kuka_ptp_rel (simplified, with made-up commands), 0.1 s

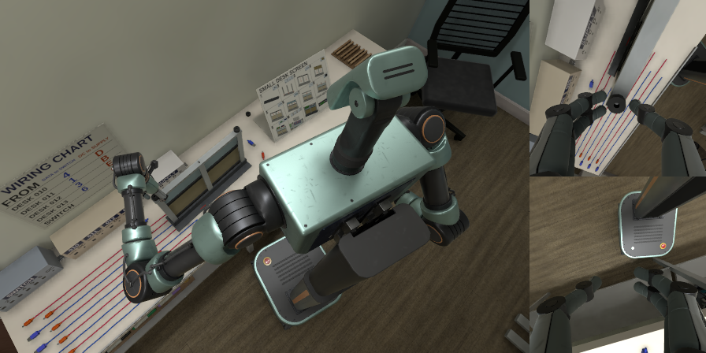R joints -49 9 120 9 -74 -85, 130 -256 84, -5 4 -100, 2 100 4, 45, tips 0 -31 145, 12 30 146, -12 30 146. L joints 0 52 110 52 -101 56, 411 432 294, 2 2 -100, -77 -64 -3, 31, tips 0 25 145, 12 -23 147, -12 -24 147. Torso joints 878. Base. Camera -123 280 1271, 38 -21 -90, -48 -88 0

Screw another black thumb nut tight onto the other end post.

R: GRIP(44.9)
L: PTP_REL {A1 0.50, A2 -0.66, A3 -0.19, A4 -0.64, A5 -0.98, A6 11.32}
L: GRIP(30.8)
